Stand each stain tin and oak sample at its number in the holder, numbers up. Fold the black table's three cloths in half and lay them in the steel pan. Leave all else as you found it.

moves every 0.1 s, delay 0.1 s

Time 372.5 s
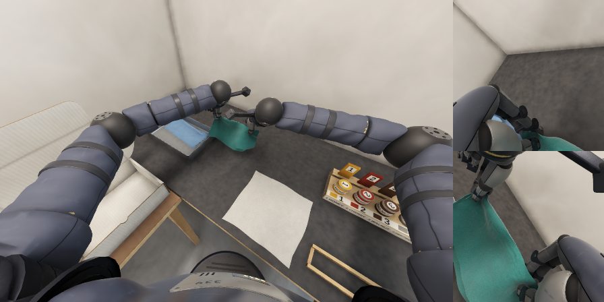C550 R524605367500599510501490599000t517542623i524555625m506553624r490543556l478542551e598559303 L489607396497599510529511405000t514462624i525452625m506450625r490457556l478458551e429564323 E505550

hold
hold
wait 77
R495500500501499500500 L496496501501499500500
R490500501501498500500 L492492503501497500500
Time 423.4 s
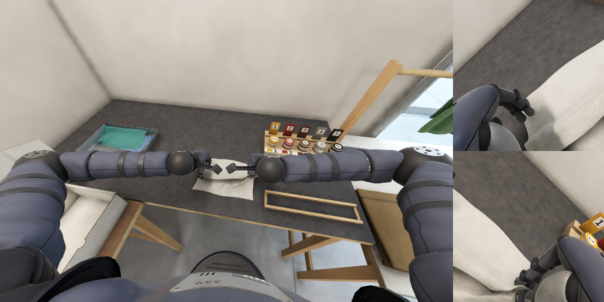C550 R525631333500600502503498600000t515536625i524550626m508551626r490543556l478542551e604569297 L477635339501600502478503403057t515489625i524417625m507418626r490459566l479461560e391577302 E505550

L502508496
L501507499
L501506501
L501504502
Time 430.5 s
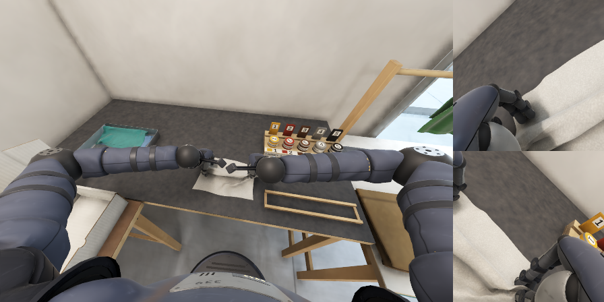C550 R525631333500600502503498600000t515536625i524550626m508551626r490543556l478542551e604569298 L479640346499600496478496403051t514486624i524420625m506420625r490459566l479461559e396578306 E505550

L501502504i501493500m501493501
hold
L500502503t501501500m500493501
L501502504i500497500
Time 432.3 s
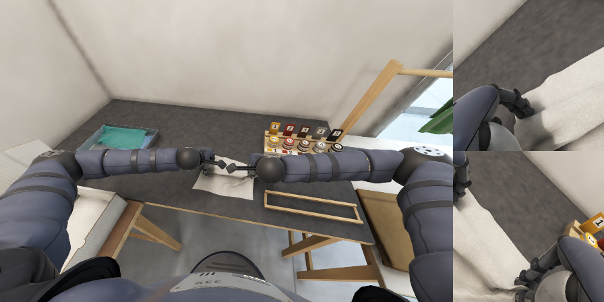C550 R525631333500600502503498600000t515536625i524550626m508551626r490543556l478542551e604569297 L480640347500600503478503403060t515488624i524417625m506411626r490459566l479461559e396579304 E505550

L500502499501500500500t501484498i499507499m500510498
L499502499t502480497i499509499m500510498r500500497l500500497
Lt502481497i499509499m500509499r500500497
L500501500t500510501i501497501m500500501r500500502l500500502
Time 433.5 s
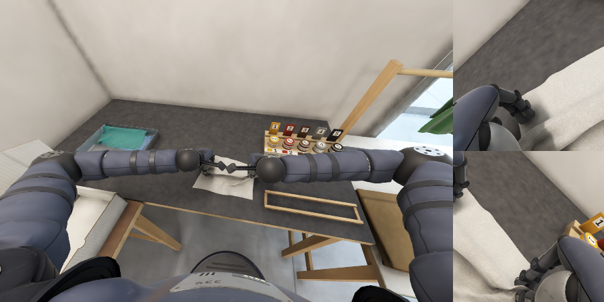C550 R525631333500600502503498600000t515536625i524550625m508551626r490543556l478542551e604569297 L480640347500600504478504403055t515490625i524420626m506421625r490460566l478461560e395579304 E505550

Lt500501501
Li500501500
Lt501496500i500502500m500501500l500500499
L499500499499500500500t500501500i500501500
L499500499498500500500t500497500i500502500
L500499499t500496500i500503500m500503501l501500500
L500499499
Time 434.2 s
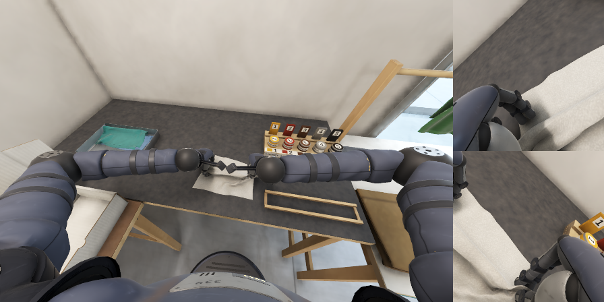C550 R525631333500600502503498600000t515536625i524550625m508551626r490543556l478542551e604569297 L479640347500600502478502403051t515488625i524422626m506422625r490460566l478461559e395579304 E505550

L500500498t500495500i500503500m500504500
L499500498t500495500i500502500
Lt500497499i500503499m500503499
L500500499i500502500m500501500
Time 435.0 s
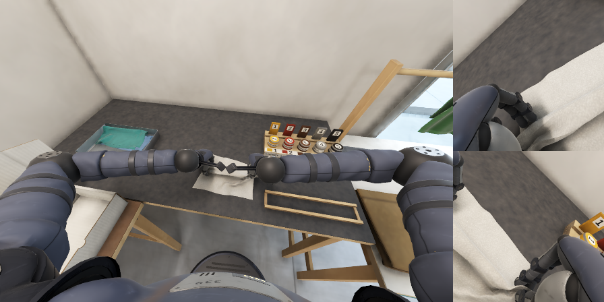C550 R525631333500600502503498600000t515536625i524550625m508551626r490543556l478542551e604569297 L479640345500600502478502403034t515477624i524429625m506428625r490460565l479461559e395579304 E505550

Lt501485496i499509498m500508498r500500497l501500497
L500500498t501490498i500507499m500507499r500500497l501499498
Lt500494498i500505499m500505499l501499498
L500500499t500496499i500504499m500505499r500500497l500500498
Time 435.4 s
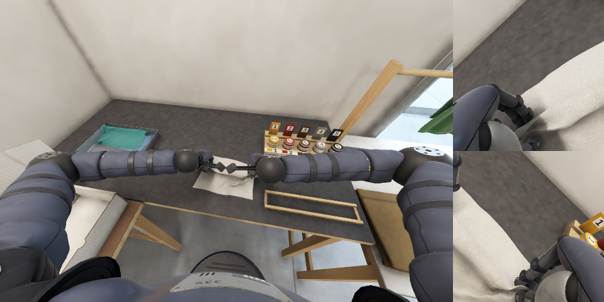C550 R525631333500600502503498600000t515536625i524550625m508551626r490543556l478542551e604569297 L479640345500600502478502403006t516459620i523439623m506438623r490460562l479460555e394579303 E505550

Lt500496500i500504500m500504500l500500498
Lt500497500r500500497l500500498
Li500504500m500503500l500499498
Lt500499500m500503500r499499498
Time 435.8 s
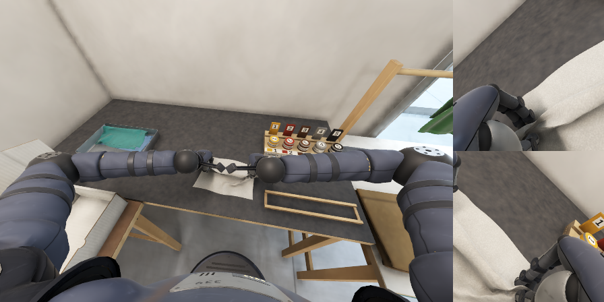C550 R525631333500600502503498600000t515536625i524550625m508551626r490543556l478542551e604569297 L479640344500600502478502403002t516458621i523441624m506442623r491460559l479460553e394579303 E505550

Lt500502501i500502500m500501500l500499499
Lt500504502i500501500m500500501
Lt499504502i500500501r500498500
Lt499504502i500499501m500499501r500499501l500500501
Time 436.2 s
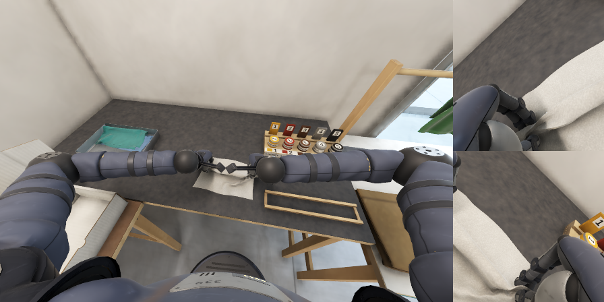C550 R525631333500600502503498600000t515536625i524550625m508551626r490543556l478542551e604569297 L479640344500600502478502403003t516461622i523443624m507442624r490459557l479459552e394579303 E505550

Lr500500502l500501503
Lr500501503
Lt500501500r500501504l501501503
Lt500499500i500501500m500501501l501501503
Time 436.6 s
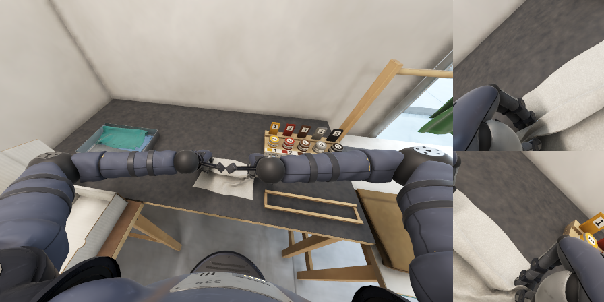C550 R525631333500600502503498600000t515536625i524550625m508551626r490543556l478542551e604569297 L479640344500600502478502403008t515464624i523442625m506442624r490459561l478460555e394579303 E505550

Lt501495498i500503499m500503499l501500501
L500501500t501490497i499505498m499505498r500499498l500499499
Lt501485495i499508498m499507497l500500498
Li499506498r500500497l500500498
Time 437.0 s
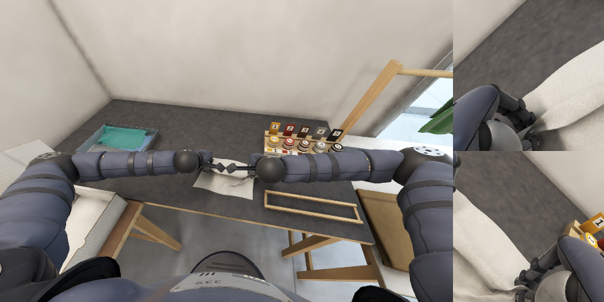C550 R525631333500600502503498600000t515536625i524549625m508551626r490543556l478542551e604569297 L479640344500600502478502403000t516459622i523445624m506445624r490459560l479460555e394579303 E505550

Lm500505498r500499497l500499498
Lt502488495i499507497m500506497l500499498
Lr500499498l500499498
Lr500499498l500499498
hold
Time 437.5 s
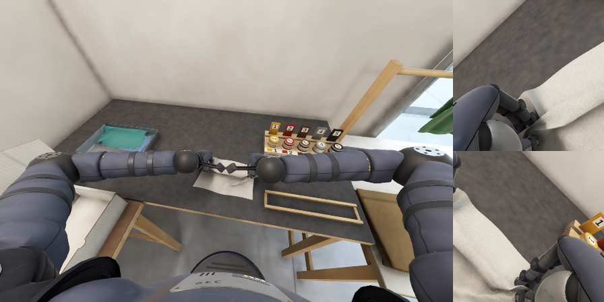C550 R525631333500600502503498600000t515536625i524550625m508551626r490543556l478542551e604569297 L479640344500600502478502403000t516458622i524445624m506445624r490457557l478458551e394579303 E505550

hold
R500497500500499500500 L500497500500499500500
R500494500501498500500 L500494500501498500500
R500492499502497501500 L500492499501498500500
R500491499502497501500 L500491499500497500500
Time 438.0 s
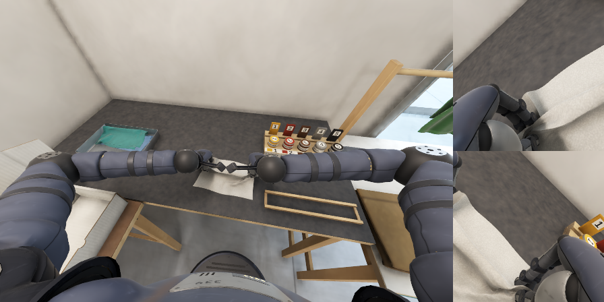C550 R525629333500600503501497600000t515536625i524550625m508551626r490543556l478542551e605567297 L479638344500600503480503402000t516458622i524445624m506445624r490457556l478458551e394579303 E505550

R501490499502497500500 L500489500500496501500
R501489500502497500500 L500488500501497501500
R500488500502496501500 L500487500501497500500
R499487500502496501500 L500486500501496500500
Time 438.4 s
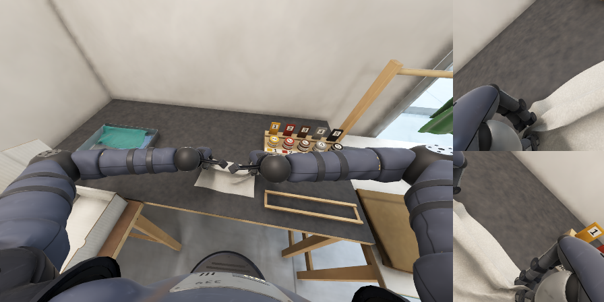C550 R525625333498600506496494600000t515536625i524550625m508551626r490543556l478542551e607565296 L479634344500600503484503401000t516458622i524445624m506445624r490457556l478458551e395578305 E505550

R499486500502496500500 L500485501501496501500
R498485502502496500500 L499485503500495501500e503492506
R496485504502495501500 L497484505500495500500e502490505
R494486505502495501500 L496484506501495501500
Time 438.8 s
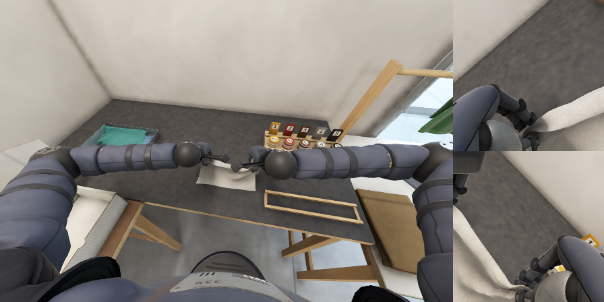C550 R524618334497600509490490599000t515536625i524550625m508551626r490543556l478542551e608561295 L478627345499600504491504400000t516458622i524445624m506445624r490457556l478458551e396575307 E505550

R493486505502496501500 L495484507501494501500
R492486506502496501500 L494484508501494500500
R491486508 L493484510501494500500
R490487509501497500500 L492484511501495501500
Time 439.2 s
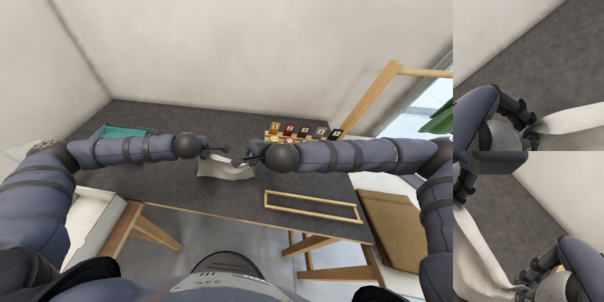C550 R521612337495599512483487598000t515536625i524550625m508551626r490543556l478542551e607558297 L476620349498600506500506400000t515458622i524445624m506445624r490457556l478458551e397572308 E505550

R490488509501497500500 L491484512501495501500
R489488510502498501500 L490485513501495501500
R488489511502498501500 L490486514501495501500
R488492511501498500500 L490486515501494500500
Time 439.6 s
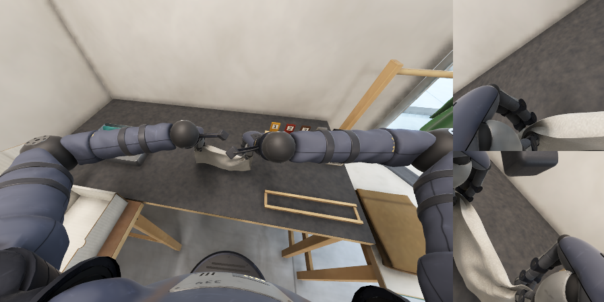C550 R516607341494599514480485597000t515536625i524549625m508551626r490543556l478542551e604556300 L472613354496600507507507401000t515458622i524445624m506445624r490457556l478458551e396569308 E505550

R487493512501498500500 L489487516501494500500
R486495513501498501500 L488489516501494501500
R485497512502498501500 L487490516502494501500e499492501
R485499512502497500500 L488491516502493501500e498493501
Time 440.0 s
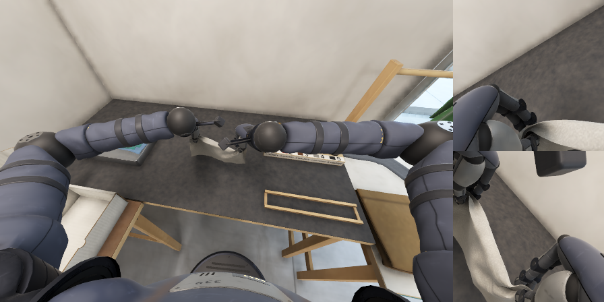C550 R510605347493599515477484596000t515536625i524549625m508551626r490543556l478542551e599555303 L467608361495600508516509402000t515458622i524445624m506445624r490457556l478458551e396566309 E505550

R485500513501497500500 L487493517501493501500e499495501
R485500513501498501500 L486495517501493501500
R484500513502498501500 L486497518502493501500
R484500513502497501500 L486499518502492500500
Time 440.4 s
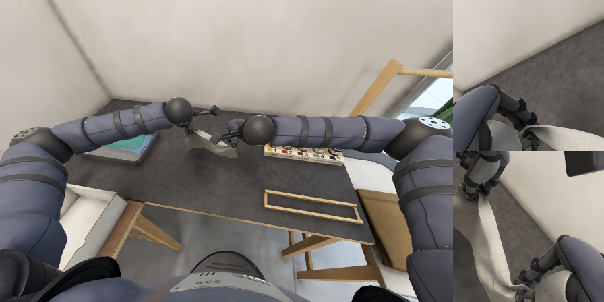C550 R503604352492598517474482595000t515536625i524549625m508551626r490543556l478542551e593555306 L461605369493599509527511404000t515458622i524445624m506445624r490457556l478458551e396564309 E505550

R484500513502497501500 L486500517502492500500
R484500512502497500500 L486501517502492501500
R483500511502497500500 L485500517502492501500
R483499512502497501500 L485500517502492501500
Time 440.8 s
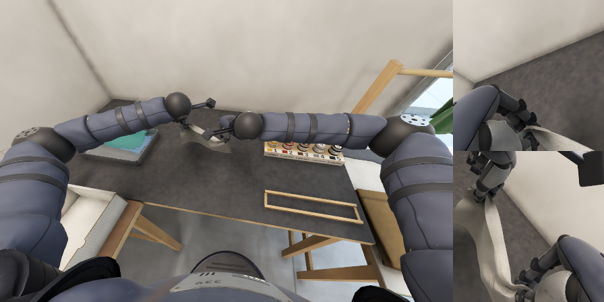C550 R496604358491598519469479593000t515536625i524550625m508550626r490543556l478542551e587556309 L455605377491599511538514409000t515458622i524446624m506445624r490457556l478458551e397565310 E505550

R483499512502497501500 L485500516502492501500
R483500511502497501500 L485500515501492501500
R484500510502497501500 L485499515501492501500
R484500509502497500500 L486499515502492501500e505496504
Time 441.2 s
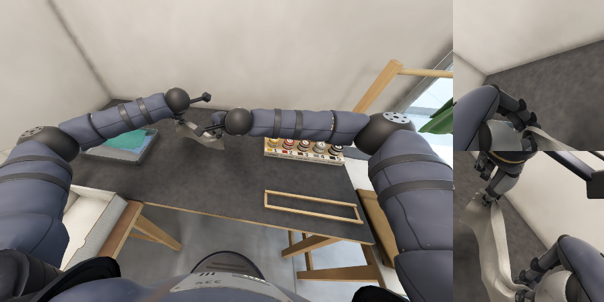C550 R488604363489597521465477591000t515536625i524550626m508550626r490543556l478542551e580557311 L448605384488599511549516414000t515458622i524446624m506445624r490457556l478458551e399565311 E505550

R484500509502497500500 L486500514502492501500
R484500509502497501500 L486500513502492500500
R484500508501497501500 L486500513502492500500
R484500507501497501500 L486500512502492501500i498506498
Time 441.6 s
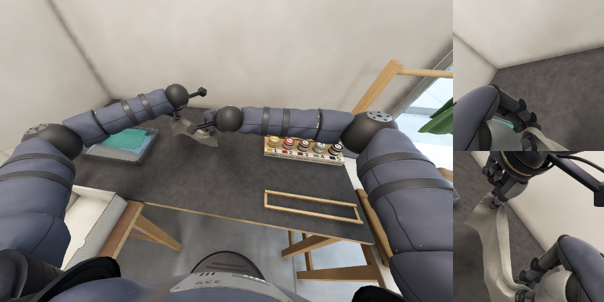C550 R481604368488597523461474589000t515536625i524550626m508550626r490543556l478542551e574557313 L442605390486598512559518421000t515458622i524446624m506445624r490457556l478458551e401564313 E505550

R484500507502497501500 L486500511502492501500
R484500506502497500500 L487500511501492501500
R485499505502497500500 L487499510501493501500
R486499505502497501500 L488499510502493501500
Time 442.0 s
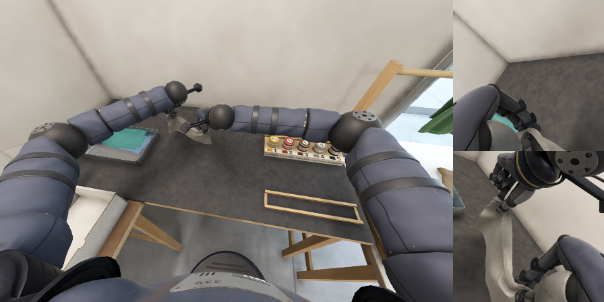C550 R474605371486596524457472586000t515536625i524550626m508550626r490543556l478542551e568557314 L436605395484598512567520429000t515459622i523446624m506445624r490457556l478458551e403564314 E505550

R487500505502497501500 L488500509502493501500
R487500504502497500500 L488500508501493501500
R487500503501498500500 L489500508501493501500
R487499503501498501500 L489499508502493500500
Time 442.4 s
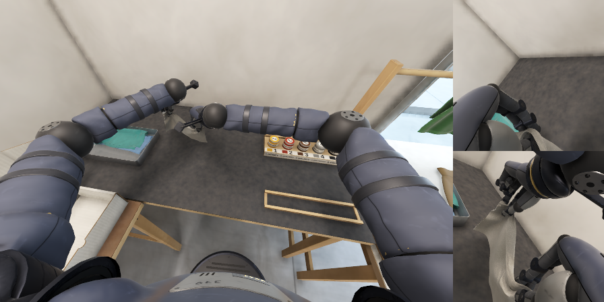C550 R468605373485595526454470584000t515536625i524551626m508550626r490543556l478542551e562558315 L430605399481597512574522437000t515459622i523446624m506445624r490457556l478458551e406565315 E505550

R488499503501497501500 L490499507502494500500
R489499503502497500500 L490500507501494501500
R489500502 L491500506501494501500
R491500502501498500500 L492500506501495501500
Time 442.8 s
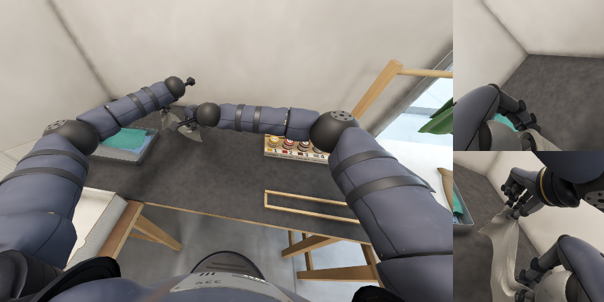C550 R462604375483595527451468581000t515536625i524551626m508550626r490543556l478542551e558558315 L426605402479597512580524444000t515459622i523446624m506445624r490457556l478458551e409565317 E505550

R491500502501498501500 L492499505501495501500
R492500502501498501500 L492499505501495500500
R493500501 L493499505501496500500e504497502
R493500501501499500500 L494500504501496501500e504495502
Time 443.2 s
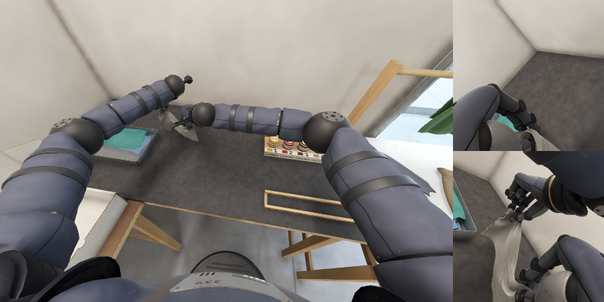C550 R458604376482594528450467580000t516536625i524551626m508550626r490543556l478542551e554559315 L423605405478597512583525451000t514459622i523447624m506445624r490457556l478458551e411564318 E505550

R494500500501498500500 L494500503501497501500e504497503
R495500500 L495500503501497500500
R496500500 L496500503
R497500500500499500500 L497500502500498500500
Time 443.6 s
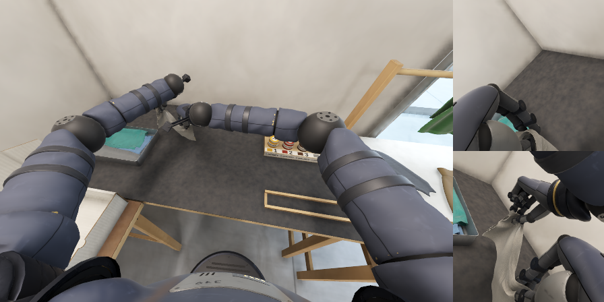C550 R455604377481594529448466578000t516536625i524551626m508550626r490543556l478542551e552559315 L421605406477597512585526455000t514459622i523447624m506445623r490457556l478458551e412563318 E505550

hold
hold
hold
hold
hold
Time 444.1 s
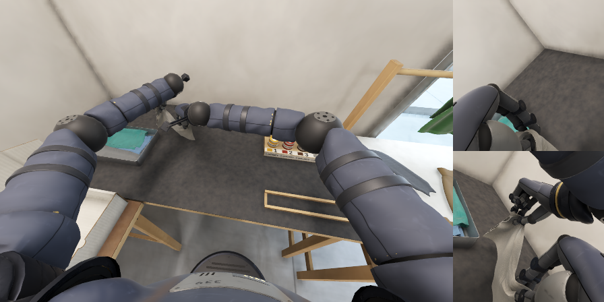C550 R454604377481594529448466578000t516536625i524551626m508550626r490543556l478542551e551559315 L420605406477597512586526456000t514459622i523447624m506445623r490457556l478458551e413563319 E505550

hold
B501500504
B506500515
B511500531
R499501500 L497502502 B517501546
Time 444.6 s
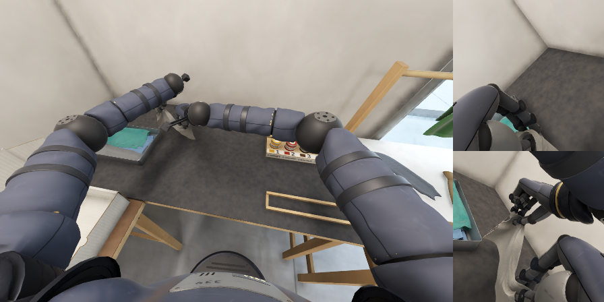C550 R454604377481594529448465578000t516536625i524551626m508550626r490543556l478542551e551559316 L420605406476596512586526456000t514459622i523447624m506445623r490457556l478458551e412563319 E505550

R497502500 L496502501 B521501558
L496501500 B524501565
L498500500 B525502569
B525502569
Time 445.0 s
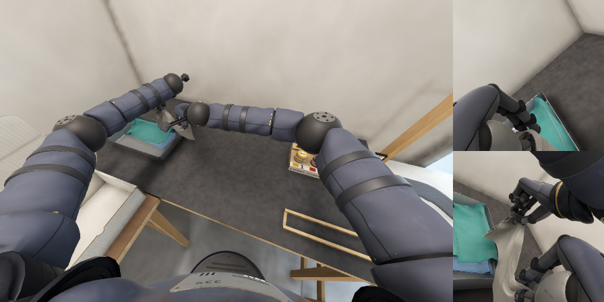C550 R454604377481594529448466578000t516536625i524551626m508550626r490543556l478542551e551559315 L419605406477597512586526456000t514459622i523447624m506445624r490457556l478458551e412563318 E505550

B523501563
B520501553
B516501543
L502499499 B511501529
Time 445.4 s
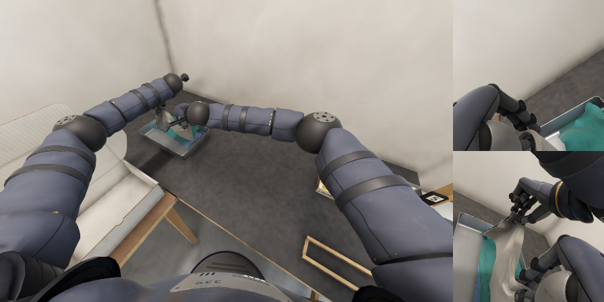C550 R454605377481594529448466578000t516536625i524551626m508550625r490543556l478542551e551559314 L419605406477597512586526456000t514459622i523447624m506445624r490457556l478458551e413563318 E505550

R503499497 B505500513
R504499497 L504499499
L504498499
R503499499
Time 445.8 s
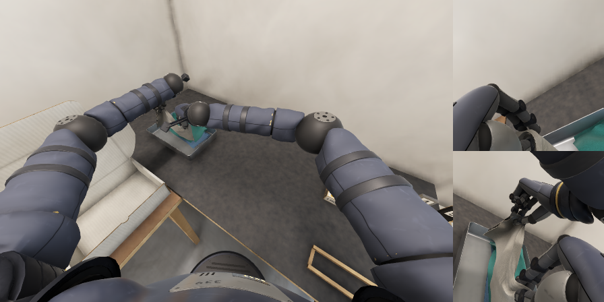C550 R454604377481594529448466578000t516536625i524551626m508550625r490543556l478542551e551559315 L420605406477597512586526456000t514459622i523447624m506445624r490457556l478458551e413563319 E505550

L499500501
hold
hold
hold
